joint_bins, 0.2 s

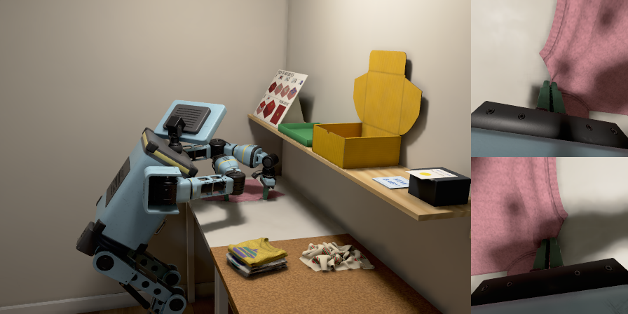R joints 120 -14 -87 81 -104 95 94, 433 168 815, 16 0 -99, 1 -100 0, 5. L joints 130 15 -103 59 98 -91 -137, 639 150 815, -8 12 -99, 1 99 12, 3. Torso joints 291. Base. Camera -78 -2031 1636, 24 94 -25, 97 -24 1

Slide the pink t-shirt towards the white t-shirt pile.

128 128 128 129 128 128 128 14 128 127 128 127 128 128 128 0 128 128 128 128
